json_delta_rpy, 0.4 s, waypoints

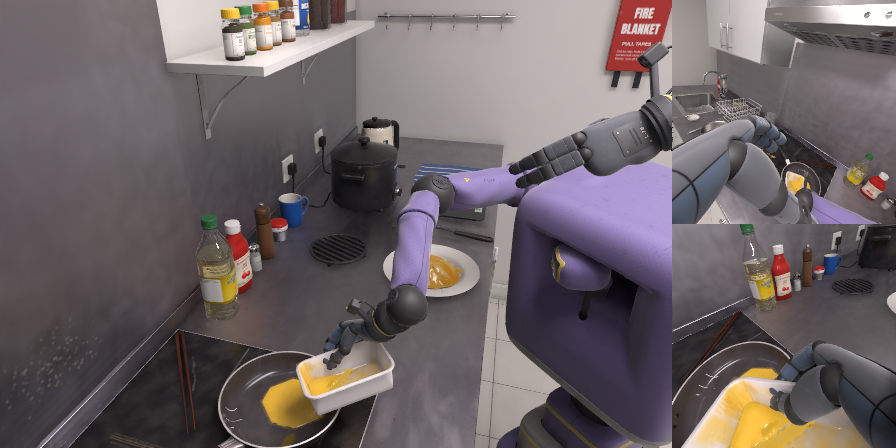R 672 -151 112, 69 9 -72, -21 -93 -31, 0, tips 17 32 105, 26 44 106, 7 44 106. L 459 76 553, 15 -77 -62, -97 -22 4, 83, tips 17 11 104, 26 -92 107, 7 -92 107. Camera 961 486 784, -38 -79 -47, -90 44 -2

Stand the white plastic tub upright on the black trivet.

{"right": {"position": {"x": -5.4, "y": -8.2, "z": 1.6}, "rotation": {"roll": 0.6, "pitch": 0.1, "yaw": 0.0}, "thumb": {"thumb_x": 5.7, "thumb_y": 33.1, "thumb_z": -19.1}, "index": {"index_x": 0.0, "index_y": -23.8, "index_z": -16.9}, "middle": {"middle_x": 0.0, "middle_y": -13.7, "middle_z": -7.0}}, "left": {"position": {"x": 0.2, "y": -0.5, "z": -0.1}, "rotation": {"roll": 0.1, "pitch": 0.1, "yaw": 0.1}}}
